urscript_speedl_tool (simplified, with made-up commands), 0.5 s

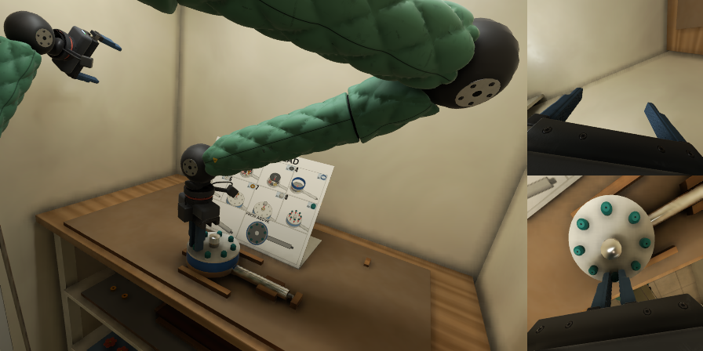R -117 404 618, 0 100 0, 69 0 -72, 14. L -464 16 897, 28 22 93, -58 82 -2, 110. Base. Camera 486, 4 32 95, 99 -12 0

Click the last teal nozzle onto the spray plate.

right: speedl(in_tool([0.000, 0.000, 0.014, 0.00, 0.00, 0.00]), a=5)
right: rq_move(255)
left: speedl(in_tool([0.000, 0.000, -0.001, 0.00, 0.00, 0.00]), a=5)
left: rq_move(0)
set_base([0.000, 0.000, 0.000])
